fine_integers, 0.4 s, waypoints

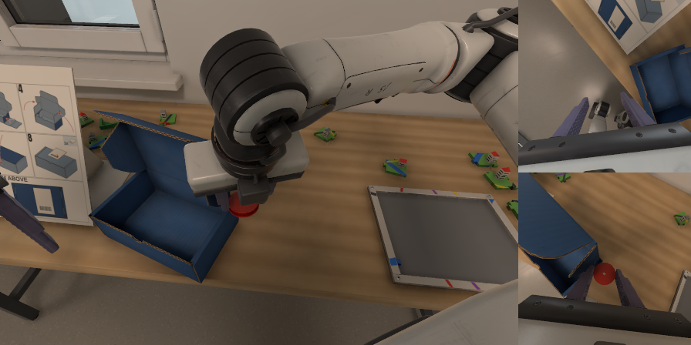R 394 -100 117, 37 -5 -93, -13 -99 1, 51. L 380 210 142, 5 3 -100, 50 -87 0, 76. Base. Camera 146 -29 441, 65 -26 -71, -37 -93 0
39417,-9959,11680,30495,-2004,5855,5065,37961,20986,14235,-30163,-8106,-838,7605,0,0,0

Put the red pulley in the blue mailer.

38112,-11163,11925,30589,-2005,5851,4066,39335,19587,13783,-30440,-8760,-166,4005,-1,-3,-3
